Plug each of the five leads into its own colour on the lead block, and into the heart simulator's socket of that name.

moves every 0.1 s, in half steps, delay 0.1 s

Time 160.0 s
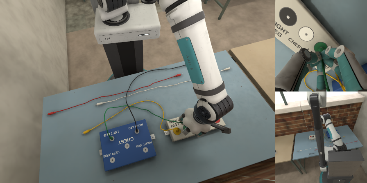C562 R549655287500600500401500485002t500496643i510498642m507509642r493510643l490498642e505532356

R497528502t500522483i473507477r517476476l527507477
R497532502t500522482i473508476m482476476r518475475l528507476
Rt500523481i472508475m482475475r518475474l528507475
Rt500524480i471508474m482475474r519474473l529508474
Ri471508473m481474473r519474472l530508473
Rt500525479i470508472m481474472r520473471l530508472
R495528504
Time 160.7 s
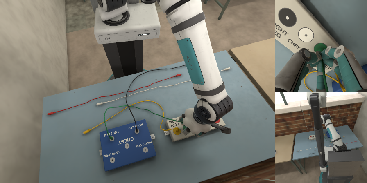C562 R549656287500600499401500485002t500496643i509498642m507509642r493509642l491498642e506533356

R498514504
R501502504
R501508504
R500518503m480473471
R500524503
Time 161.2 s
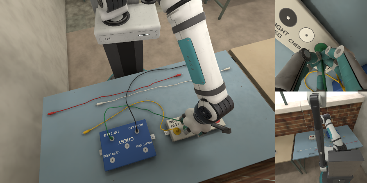C562 R549656287500600500401500485002t500496643i509498642m507509642r494510642l491499642e506533356

R500528503
hold
hold
R498512504
R498502504
R498508504
